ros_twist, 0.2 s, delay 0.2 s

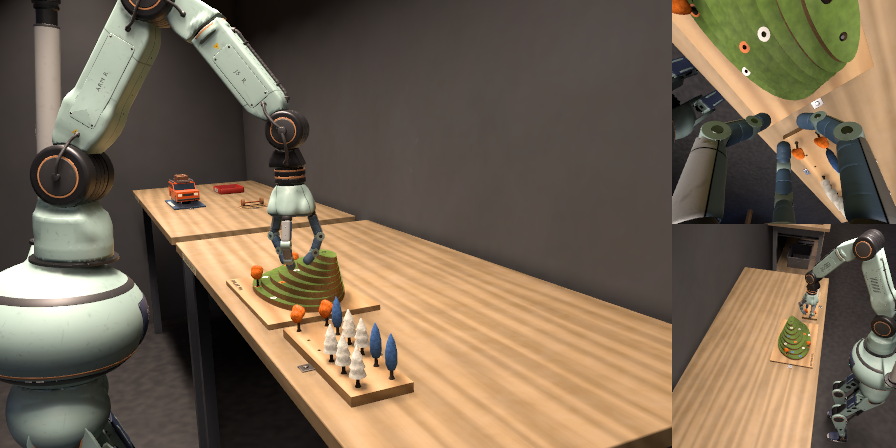R 365 -192 111, 0 1 -100, 45 -89 -1, 35, tips 0 -26 146, 22 13 146, -22 13 146. Base. Camera 0 -1280 397, 38 91 -19, 92 -39 -4

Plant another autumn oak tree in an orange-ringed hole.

twist: {linear: {x: -0.059, y: -0.181, z: -0.109}, angular: {x: 0.00, y: 0.00, z: 0.78}}
gripper: {position: 0.035}
thumb: {thumb_x: 0.000, thumb_y: 0.000, thumb_z: 0.000}
index: {index_x: 0.000, index_y: 0.000, index_z: 0.000}
middle: {middle_x: 0.000, middle_y: 0.000, middle_z: 0.000}
cmd_vel: {linear: {x: 0.000, y: 0.000}, angular: {z: 0.00}}
